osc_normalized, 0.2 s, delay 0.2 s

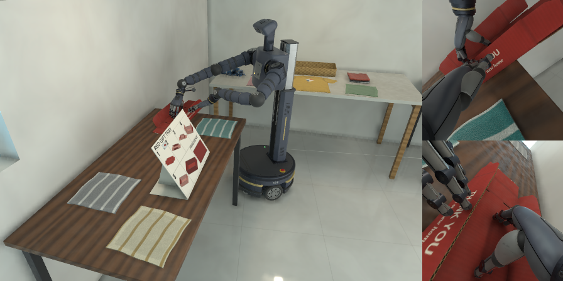R 719 28 795, 2 2 -100, 55 84 3, 96, tips 15 -13 123, 21 104 125, 4 108 125, -12 106 121, -28 104 102. L 556 120 811, 7 -5 -100, -84 54 -8, 29, tips 56 -104 74, 26 -141 101, 4 -156 98, -18 -144 97, -39 -121 88. Base. Camera 920 1997 1703, -19 -85 -50, -97 23 -1

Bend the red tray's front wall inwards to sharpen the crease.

[0.000, 0.000, 0.000, 0.000, 0.000, 0.000, -0.85, 0.000, 0.000, 0.000, 0.000, 0.000, 0.000, 0.000, -0.010, -0.002, 0.000, 0.000, 0.000, 0.000, 0.000, 0.000, 0.017, -0.011, -0.011, 0.009, 0.016, 0.001, 0.36, 0.000, 0.000, 0.000, 0.000, 0.000, 0.000, 0.000, 0.000, 0.000, 0.000, 0.000, 0.000, 0.000, 0.000, 0.000, 0.000, 0.000, 0.000]
